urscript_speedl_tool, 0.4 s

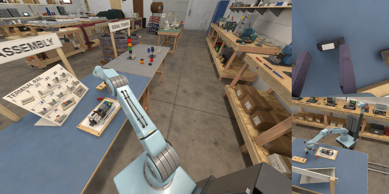R -297 531 744, 27 89 37, 82 0 -58, 44. Base. Camera 1465, 0 67 74, 100 0 0

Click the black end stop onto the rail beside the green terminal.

speedl(in_tool([-0.003, -0.001, 0.005, 0.00, 0.01, 0.01]), a=5)
rq_move(101)
set_base([0.000, 0.000, 0.000])
